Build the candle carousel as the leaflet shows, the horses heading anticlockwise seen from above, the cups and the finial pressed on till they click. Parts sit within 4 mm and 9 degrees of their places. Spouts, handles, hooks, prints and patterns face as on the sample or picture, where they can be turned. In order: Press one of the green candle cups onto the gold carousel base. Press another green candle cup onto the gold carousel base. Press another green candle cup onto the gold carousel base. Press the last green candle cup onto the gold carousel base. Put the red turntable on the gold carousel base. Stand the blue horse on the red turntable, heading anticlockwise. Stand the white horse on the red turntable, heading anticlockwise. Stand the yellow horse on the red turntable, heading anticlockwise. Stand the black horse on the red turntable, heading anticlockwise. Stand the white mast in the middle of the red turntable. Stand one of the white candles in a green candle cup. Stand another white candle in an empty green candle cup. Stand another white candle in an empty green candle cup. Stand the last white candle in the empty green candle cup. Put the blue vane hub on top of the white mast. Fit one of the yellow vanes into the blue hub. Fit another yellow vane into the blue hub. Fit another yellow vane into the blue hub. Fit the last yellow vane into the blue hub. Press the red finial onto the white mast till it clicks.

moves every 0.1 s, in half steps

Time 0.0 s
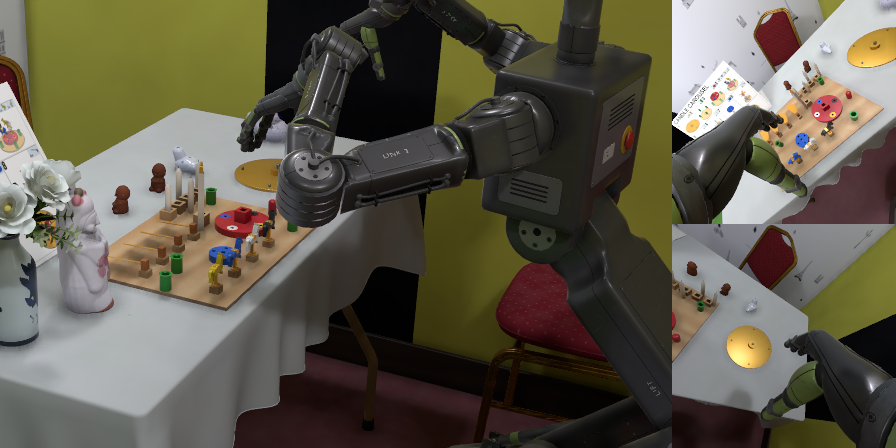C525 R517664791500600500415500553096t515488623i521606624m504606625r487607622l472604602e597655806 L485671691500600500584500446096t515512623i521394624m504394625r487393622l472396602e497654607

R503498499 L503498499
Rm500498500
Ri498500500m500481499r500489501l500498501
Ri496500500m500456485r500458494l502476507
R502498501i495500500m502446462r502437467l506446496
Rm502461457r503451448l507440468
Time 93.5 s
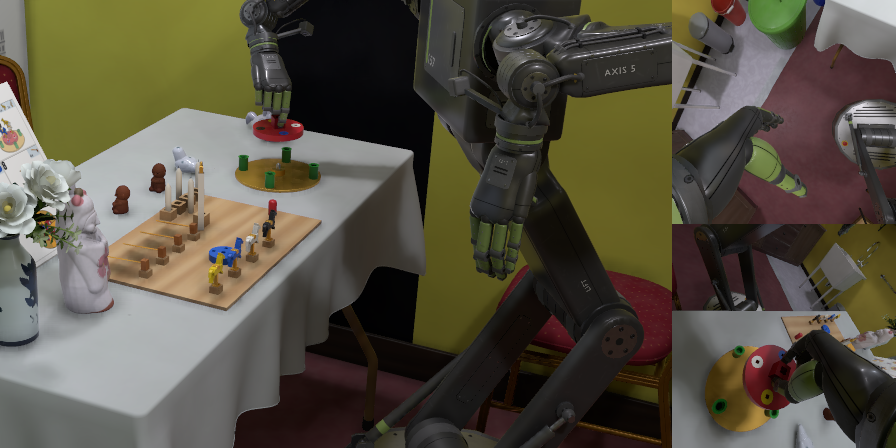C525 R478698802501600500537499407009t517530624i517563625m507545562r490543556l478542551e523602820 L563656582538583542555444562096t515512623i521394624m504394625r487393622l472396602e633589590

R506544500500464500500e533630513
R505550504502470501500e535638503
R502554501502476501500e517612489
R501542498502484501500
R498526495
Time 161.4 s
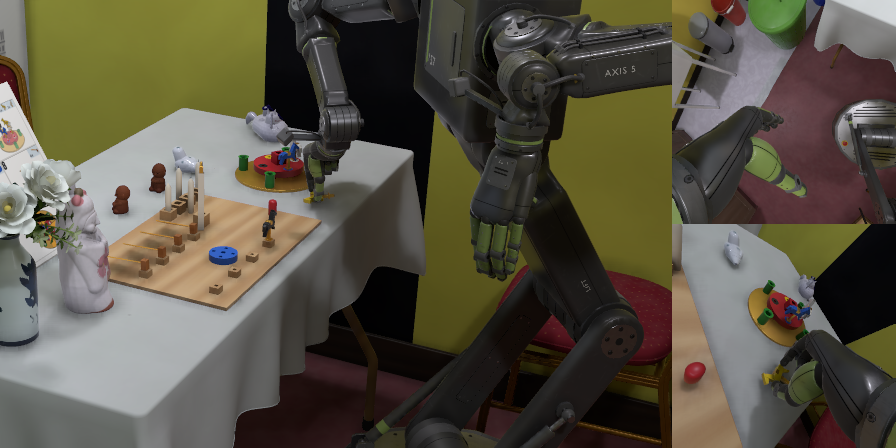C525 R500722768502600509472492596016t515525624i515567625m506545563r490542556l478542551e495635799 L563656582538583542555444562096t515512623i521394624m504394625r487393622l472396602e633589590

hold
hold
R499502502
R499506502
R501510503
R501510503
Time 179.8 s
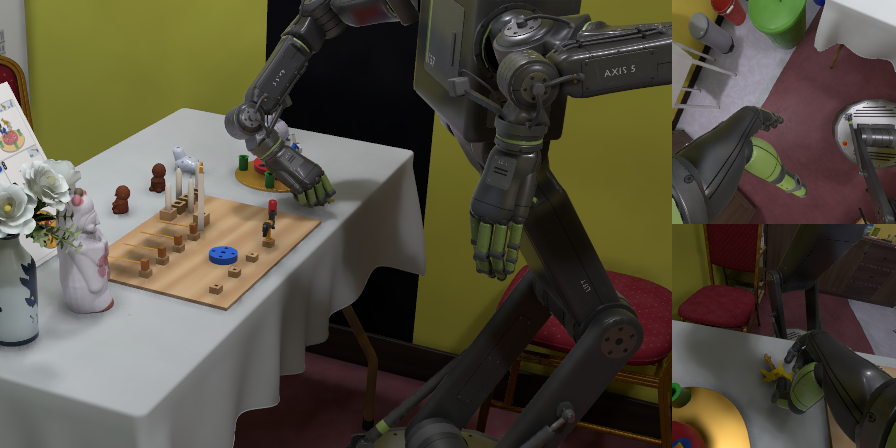C525 R499726765525590536583500444013t517527607i518566607m506543575r490540566l479539559e501637803 L563656582538583542555444562096t515512623i521394624m504394625r487393622l472396602e633589590

R500510500
R500510500
R500512500
R499512502
R499510502
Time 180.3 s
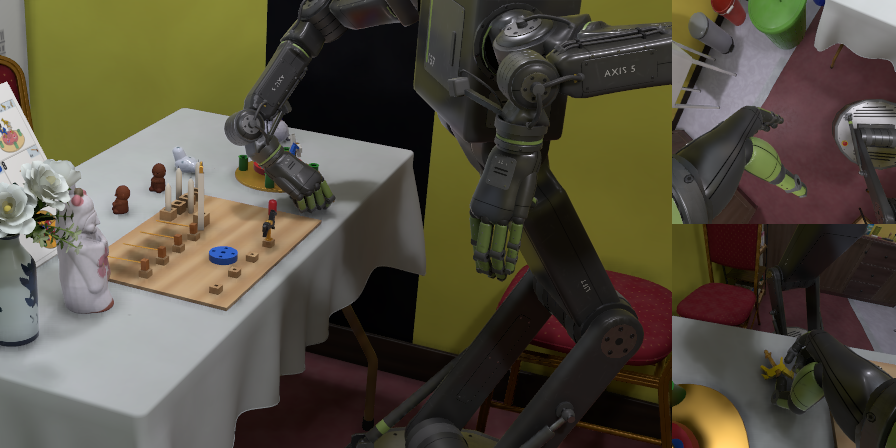C525 R499729765525590536583499444013t517527607i518566607m506543575r490540566l479539559e501639802 L563656582538583542555444562096t515512623i521394624m504394625r487393622l472396602e633589590

R500506500
R500498500
hold
hold
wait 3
R500500500t500502500i500498500
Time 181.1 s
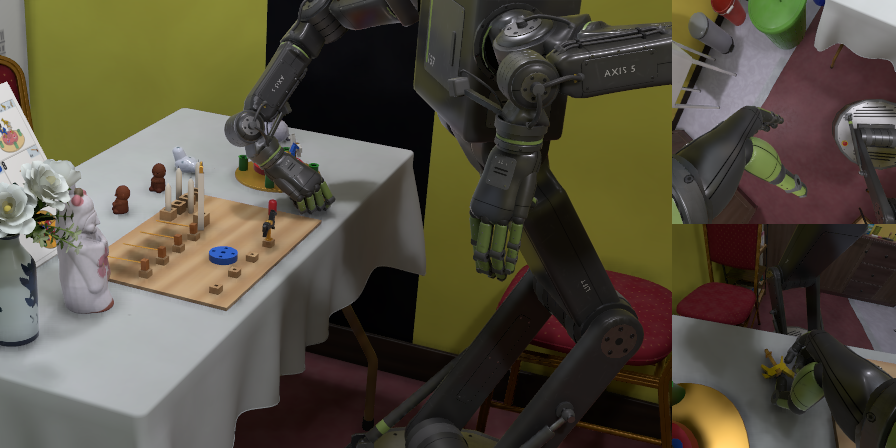C525 R499730765525590536583500444013t517527606i518566607m506543575r490540566l479539559e500639802 L563656582538583542555444562096t515512623i521394624m504394625r487393622l472396602e633589590

Rt500505500i500495500
hold
Ri500495500
Rt500502500i501495500
Rt500502500i501495500
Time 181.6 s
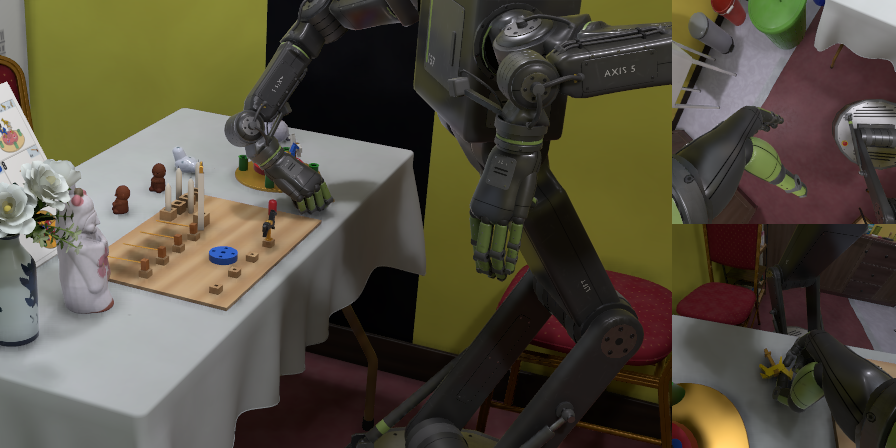C525 R499730765525590536583500444004t517532606i518560608m506543575r490540566l479539559e500639802 L563656582538583542555444562096t515512623i521394624m504394625r487393622l472396602e633589590

Rt500502500i501495500
Rt500503500i500495500
Rt500500499i500499499m500500499
Rt500503498i500497497m500500498r500500498l500500499
Rt501505497i501495496m500500497r500500497l500500497
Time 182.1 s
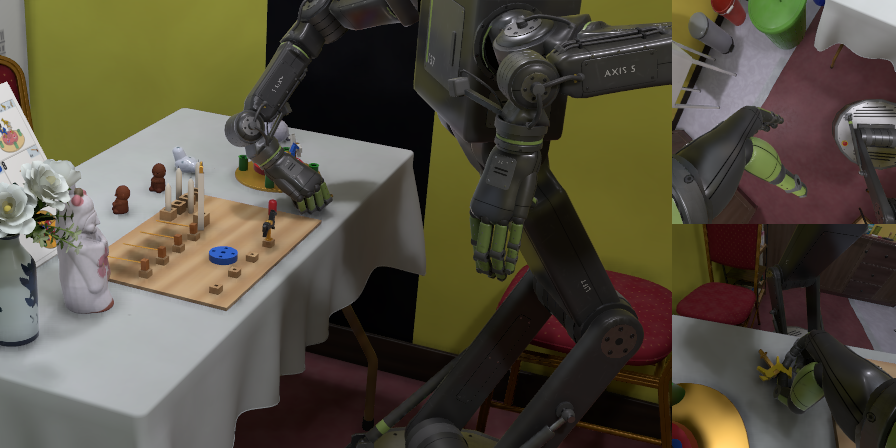C525 R499730765525590536583500444001t517534606i519556607m506543574r490540565l479539559e500639802 L563656582538583542555444562096t515512623i521394624m504394625r487393622l472396602e633589590

Rm500500497r500500497
Rt501506498i501495498m500500497r500500497l501500497
Ri501494498m500500497r500500497
Rm500500497r500500497l500500498
Rm500500497r500500497l500500498
